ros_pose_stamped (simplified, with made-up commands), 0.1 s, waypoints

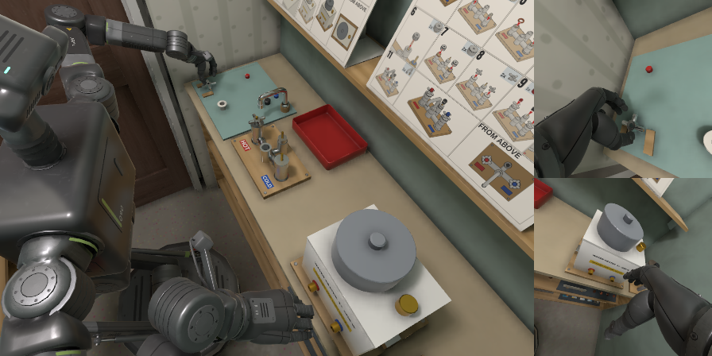R 361 -293 238, 0 0 -100, 100 0 0, 96, tips 15 -12 123, 21 106 124, 4 106 125, -13 107 122, -28 104 102. L 277 641 57, 0 0 -100, -57 -82 0, 42, tips 15 -18 125, 24 -75 126, 7 -75 125, -10 -40 66, -21 -39 59. Base. Camera 347 -406 834, 8 56 -82, 99 -17 -2
right_pose: {position: {x: 0.3608, y: -0.2925, z: 0.2375}, orientation: {x: -0.707, y: -0.707, z: 0.000, w: 0.002}}
right_gripper: {position: 0.0960}
right_thumb: {thumb_x: 0.0149, thumb_y: -0.0121, thumb_z: 0.1231}
right_index: {index_x: 0.0211, index_y: 0.1057, index_z: 0.1242}
right_middle: {middle_x: 0.0040, middle_y: 0.1063, middle_z: 0.1253}
right_ring: {ring_x: -0.0125, ring_y: 0.1067, ring_z: 0.1216}
right_little: {little_x: -0.0282, little_y: 0.1044, little_z: 0.1022}
left_pose: {position: {x: 0.2768, y: 0.6411, z: 0.0573}, orientation: {x: 0.954, y: -0.299, z: 0.003, w: 0.001}}
left_gripper: {position: 0.0419}
left_thumb: {thumb_x: 0.0153, thumb_y: -0.0184, thumb_z: 0.1246}
left_index: {index_x: 0.0238, index_y: -0.0751, index_z: 0.1258}
left_middle: {middle_x: 0.0068, middle_y: -0.0754, middle_z: 0.1254}
left_ring: {ring_x: -0.0097, ring_y: -0.0403, ring_z: 0.0658}
left_little: {little_x: -0.0212, little_y: -0.0387, little_z: 0.0592}
base: {forward: 0.0000, left: 0.0000, turn_left: 0.000}

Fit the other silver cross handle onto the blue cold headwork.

right_pose: {position: {x: 0.3615, y: -0.2925, z: 0.2372}, orientation: {x: -0.707, y: -0.707, z: 0.000, w: 0.001}}
right_thumb: {thumb_x: 0.0149, thumb_y: -0.0120, thumb_z: 0.1231}
left_pose: {position: {x: 0.2768, y: 0.6411, z: 0.0313}, orientation: {x: 0.954, y: -0.300, z: 0.001, w: -0.001}}
left_gripper: {position: 0.0304}
left_thumb: {thumb_x: 0.0153, thumb_y: -0.0248, thumb_z: 0.1246}
left_index: {index_x: 0.0237, index_y: -0.0687, index_z: 0.1258}
left_middle: {middle_x: 0.0068, middle_y: -0.0701, middle_z: 0.1254}
left_ring: {ring_x: -0.0097, ring_y: -0.0403, ring_z: 0.0659}
left_little: {little_x: -0.0209, little_y: -0.0387, little_z: 0.0593}
